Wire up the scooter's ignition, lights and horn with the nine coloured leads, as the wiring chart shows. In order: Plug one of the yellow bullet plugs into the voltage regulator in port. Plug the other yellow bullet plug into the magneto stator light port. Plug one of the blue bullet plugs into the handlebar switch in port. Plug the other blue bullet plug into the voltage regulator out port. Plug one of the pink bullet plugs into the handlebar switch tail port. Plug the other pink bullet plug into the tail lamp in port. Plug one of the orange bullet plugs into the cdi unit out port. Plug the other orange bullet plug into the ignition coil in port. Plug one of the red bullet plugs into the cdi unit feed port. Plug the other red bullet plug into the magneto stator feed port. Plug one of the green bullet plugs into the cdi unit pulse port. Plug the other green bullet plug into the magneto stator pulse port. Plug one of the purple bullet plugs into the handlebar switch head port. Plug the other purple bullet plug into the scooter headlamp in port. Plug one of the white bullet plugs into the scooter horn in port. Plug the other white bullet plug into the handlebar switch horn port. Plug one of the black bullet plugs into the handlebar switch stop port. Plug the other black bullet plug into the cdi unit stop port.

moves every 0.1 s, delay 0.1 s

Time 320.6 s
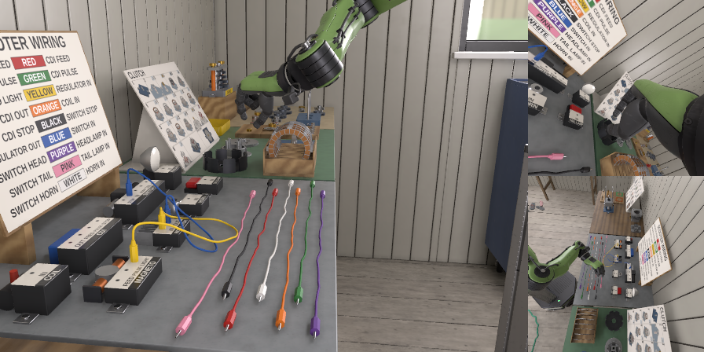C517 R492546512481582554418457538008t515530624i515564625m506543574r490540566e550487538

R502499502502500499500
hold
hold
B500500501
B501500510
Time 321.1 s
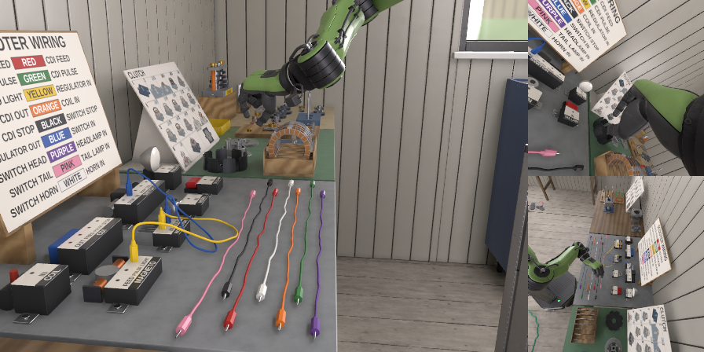C517 R492546514482581556418457537008t515530624i515564625m506543574r490540566e549486539

B502500526
R499499498 B504500544
B506500556
B507500562
B507500561
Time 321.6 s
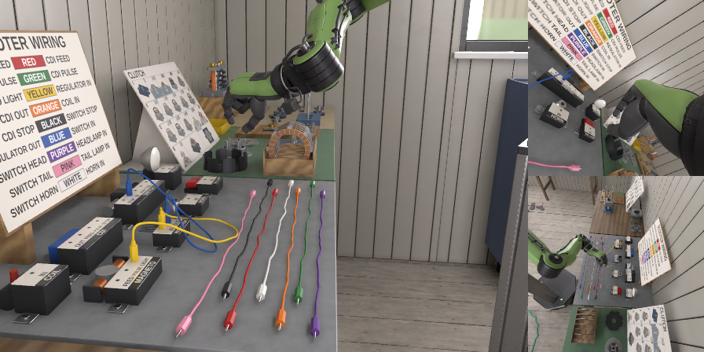C517 R485546489474581553413457524008t515530624i515564625m506543574r490540566e539486525

B506500555
B504500543
B502500528
hold
R501501502
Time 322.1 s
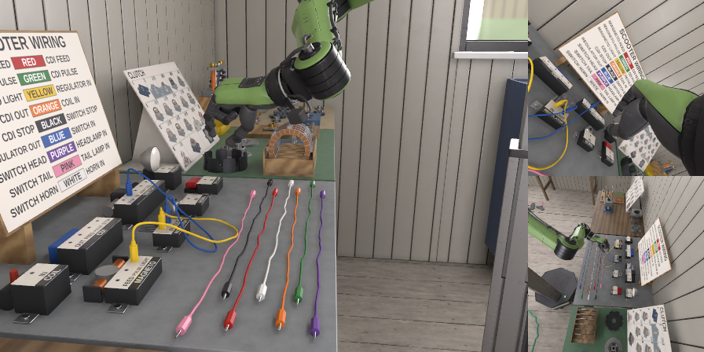C517 R480545462466581549411457510008t515530624i515564625m506543574r490540566e527486503

hold
hold
R500499499
hold
hold
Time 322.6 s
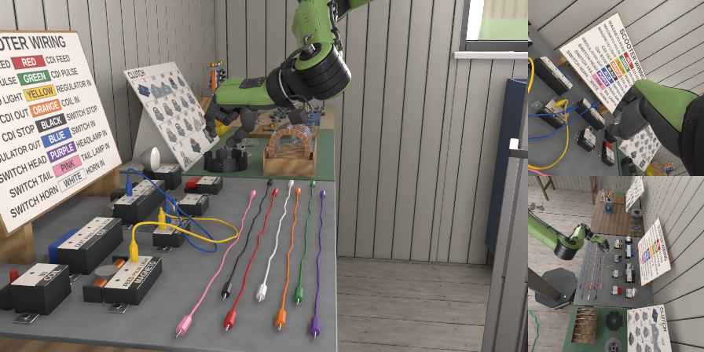C517 R480546462466581548411457510008t515530624i515564625m506543574r490540566e527486503

hold
hold
R500503500e500503500
R500511500e500511500
R500519500e500519500
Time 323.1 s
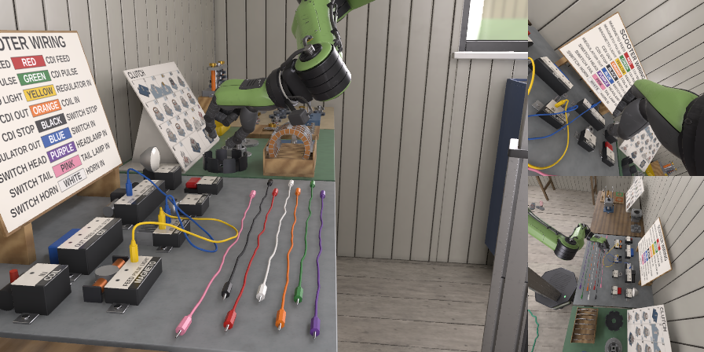C517 R480547462466581548411457510008t515530624i515564625m506543574r490540566e527486503

R500523499e500523500
R500521499e500523500
R501516499e500517500
hold
hold
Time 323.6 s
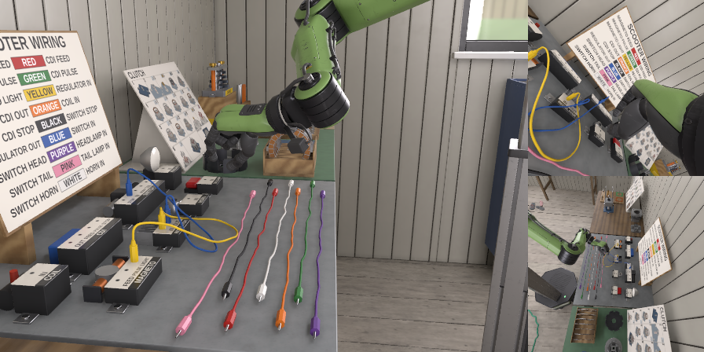C517 R480557462466581548411457510008t515530624i515564625m506543574r490540566e527496503

hold
hold
hold
R502502509504501499500
R505504519509503498500
R507505527512504497500
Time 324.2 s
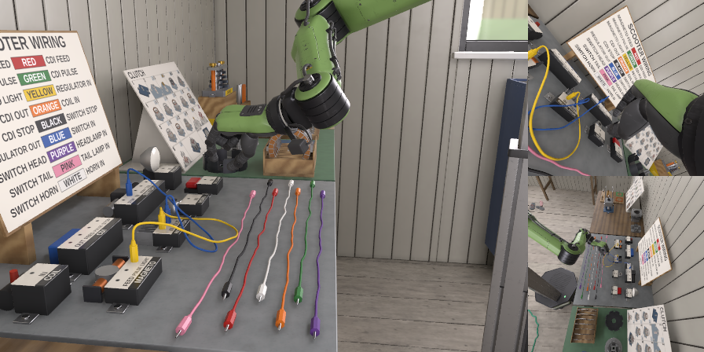C517 R481557464467580550410457510008t515530624i515564625m506543574r490540566e527497503

R508507532514504497500
R509510537515504496500
R510513541515505494500
R510517541514506493500
R509521541512506492500
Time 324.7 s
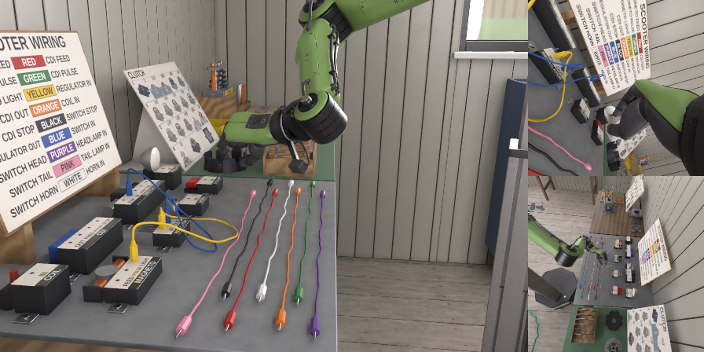C517 R485561482477567571408461506008t515530624i515564625m506543574r490540566e530496507

R508524539510505490500
R507525536509504489500
R505524529507502489500
R504521524505501490500
R503518518504501491500
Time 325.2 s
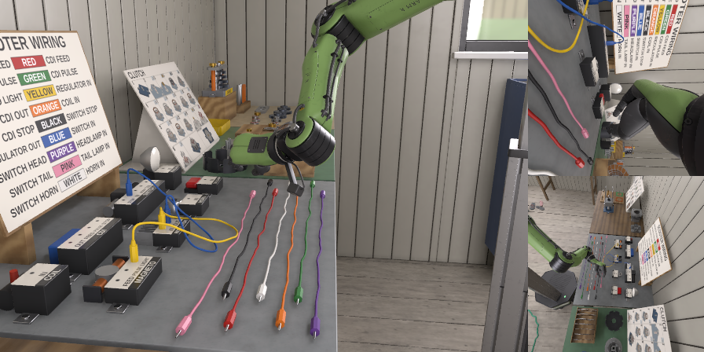C517 R490573503494555584403477508008t515530624i515564625m506543574r490540566e537502512

R502514514503500493500
R501508507502500496500
hold
hold
hold
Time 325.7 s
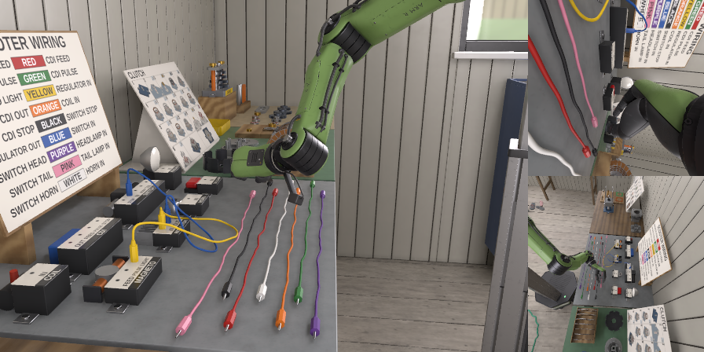C517 R491579509501551586401488508008t515530624i515564625m506543574r490540566e540505513

hold
R500508504498500499500
R500516507497501498500
R501520507496502497500
R501520506496502497500
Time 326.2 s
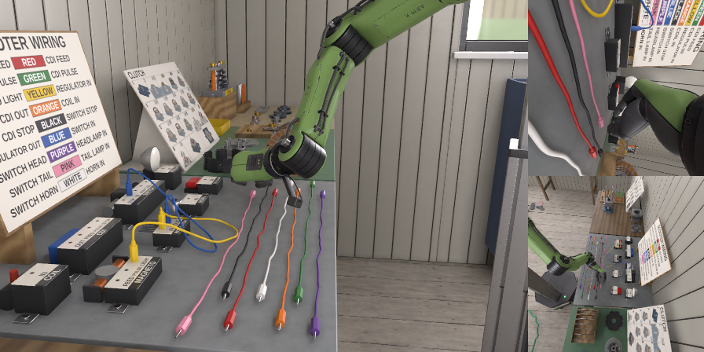C517 R491583511503553585401490510008t515530624i515564625m506543574r490540566e541506513

R500515503497501498500
R500510501498500498500
R500506500499500499500
hold
hold
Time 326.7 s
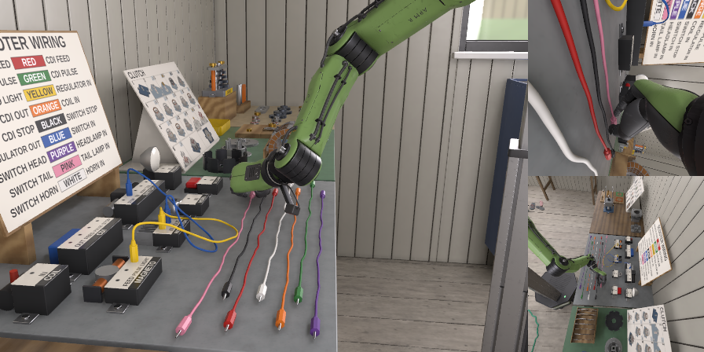C517 R491589512506556582401494512007t512531624i515564625m506543574r490540566e544511513

Rt503503500i500496500
Rt503504500
Ri501495500
Rt503504501i501493500
Rt502504500
Rt502505500i501491499
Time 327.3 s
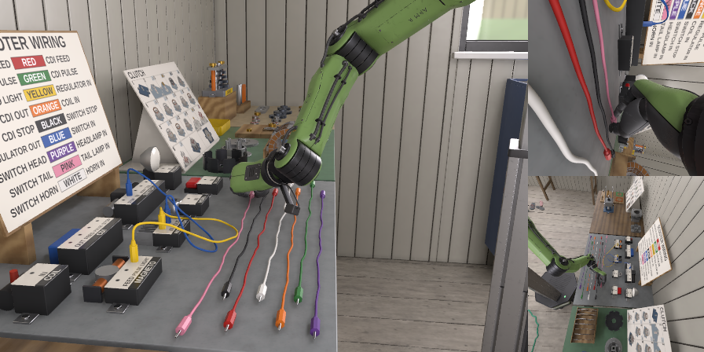C517 R491589512506556582401494512003t513534625i515561627m506543574r490540566e544511513

Rt502506500i501490499
Rt502503499i501492498
Rt503508497i502488496m500500498r500500499
Rt503513495i503483493m500500497r500500497
R501501501t503515495i503481493m500500497
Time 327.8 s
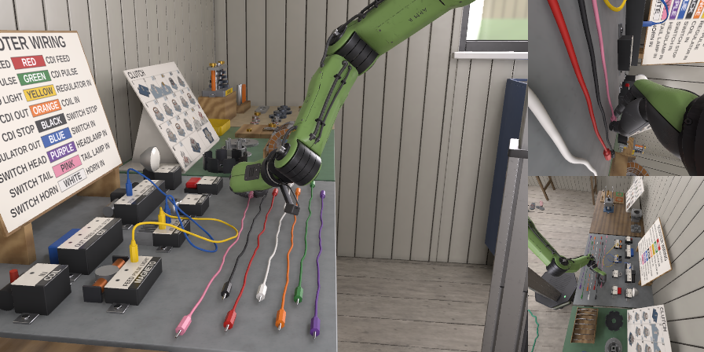C517 R491589512506556582401494512000t513537624i515559627m506543573r490540565e543510513

R501498500m500500497r500500497
R501494500501499501500m500500497r500500497
R501488500503499502500t502512496i503484495m500500497r500500497
R501482500504499503500t502508498i502489497m500500497r500500497
R501477499505498504500t502507498i502490497m500500497r500501497
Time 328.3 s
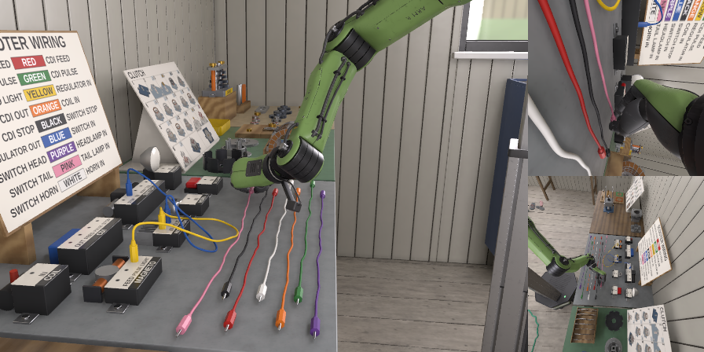C517 R491586512504554584401491510000t514536624i516558627m506544568r490540560e543508513

R501475499506498504500m500500497
R501483499504499503500i501491497m500501498r500501499
R500493500t501509497r500501500
hold
hold
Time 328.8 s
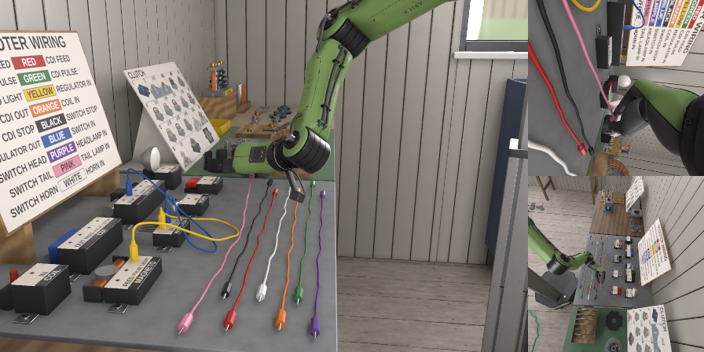C517 R491577512499549587401486507001t514535625i516558626m506545565r490542558e539503514

hold
hold
R497492490500499502500
R493484479499498504500
R490478469499497505500
R489475463498496505500
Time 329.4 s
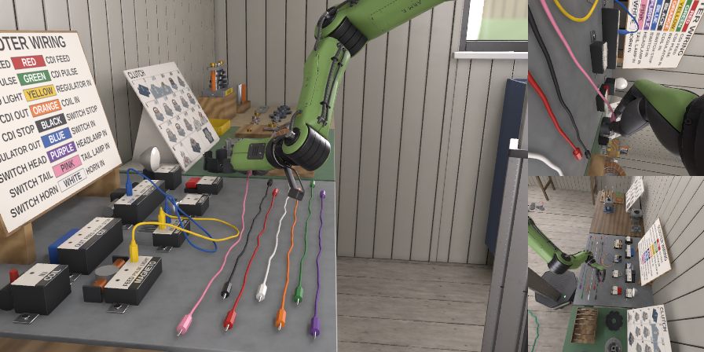C517 R490574508496549587402483506001t514535624i516558626m506545565r490542558e537501513

R488473459497495505500
R488473458495494505500
R488476457493494505500
R488479456491493504500
R488482455489493503500
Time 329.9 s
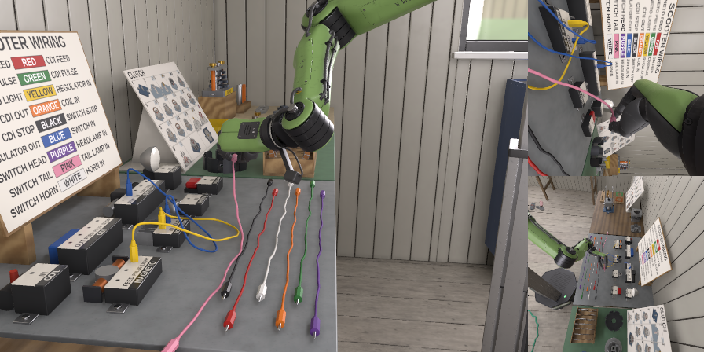C517 R483561486484555582403474498001t514535624i516558626m506545565r490542558e530498507

R487485454487493503500
R488488454484494503500
R489491456483494503500
R490493459483494502500t501511497i502489496r500501499
R491494462484494502500t501509497i502490497
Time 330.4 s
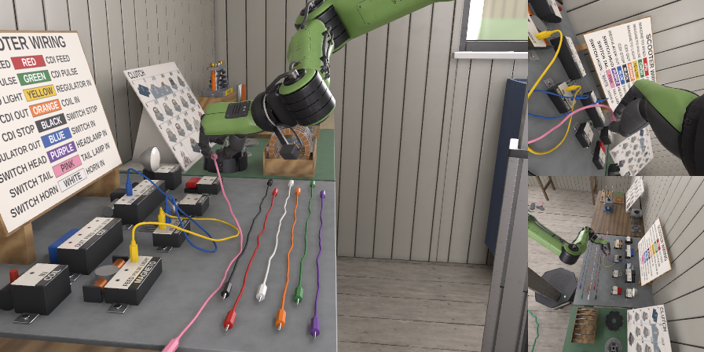C517 R476554461472573562405468495001t514535624i516558626m506545565r490542558e527500501

R492496466485495501500t501509498i501491498
R493497471487497501500
R495497476489497501500i501491497
R496497481491497501500r500499501
R498498489
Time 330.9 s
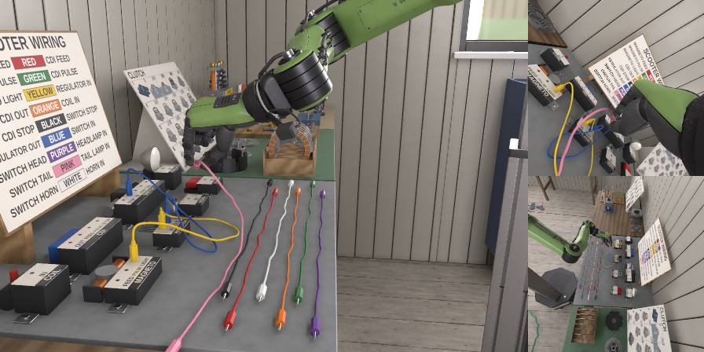C517 R472552443466585540406465496001t513535625i516558627m506545565r490543557e527505496

hold
hold
hold
hold
hold
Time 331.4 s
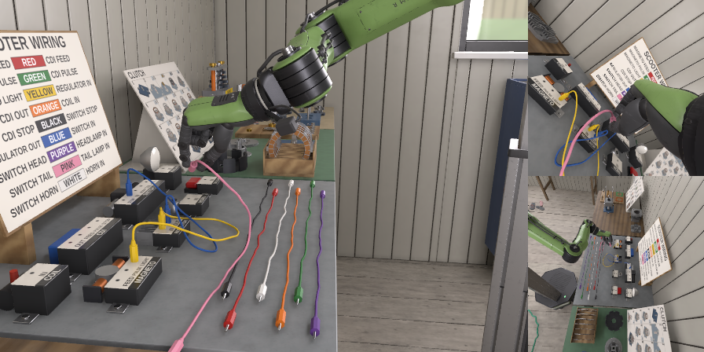C517 R471552440465587536407464496001t513535625i516558626m506545565r490542558e527505496

hold
B500500496
B499500484
B497500467
B495500452
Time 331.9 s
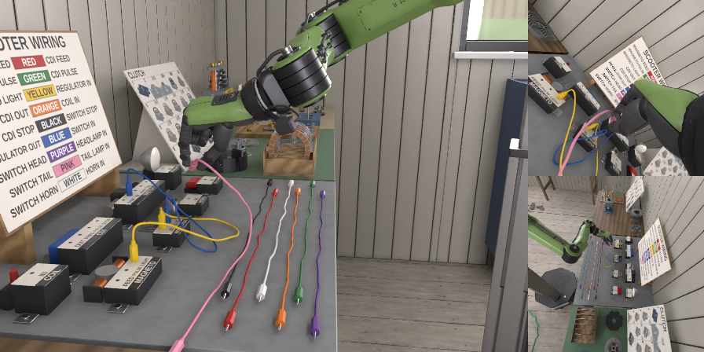C517 R471552443466587536407464498001t513535625i516558626m506545565r490542558e528505498

R501500502 B495500441
R501500502 B494500433
B494500430
B494500433
B495500441
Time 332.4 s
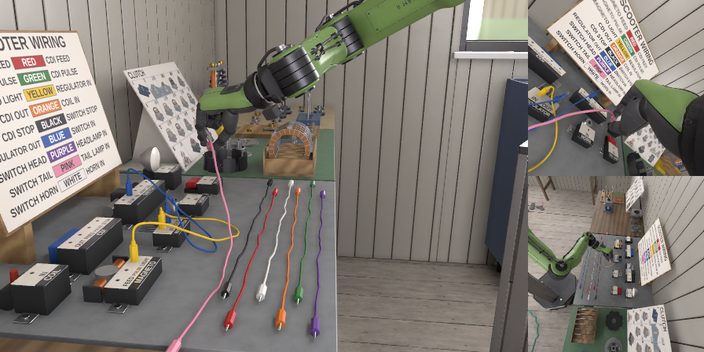C517 R474552483475587543408464518001t513535625i516558626m506545565r490542558e541505524

B496500452
B497500466
B498500483
R499499498
hold
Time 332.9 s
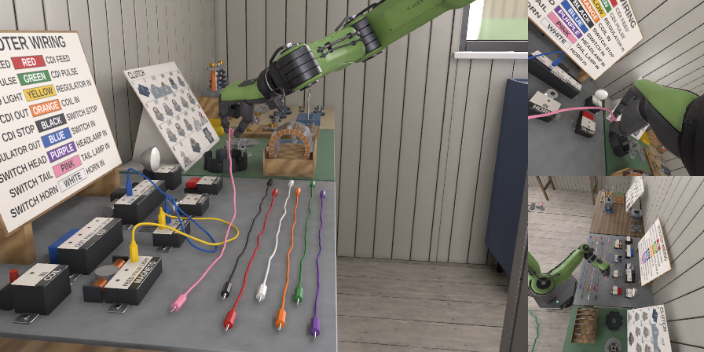C517 R481552510482587546412464532001t513535625i516558626m506545565r490542558e554505540

hold
hold
hold
hold
R494500498496502502500
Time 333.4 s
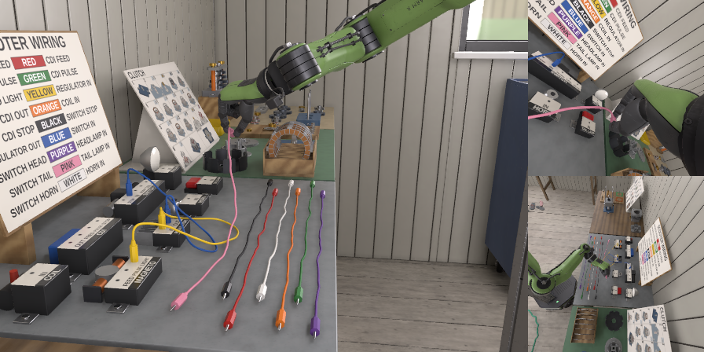C517 R481552510482587546412464532001t513535625i516558626m506545565r490542558e554505540

R486501497492505505500
R480502497489507507500
R477502497488508507500
R476502496486508508500t502510497
R475502496486509509500
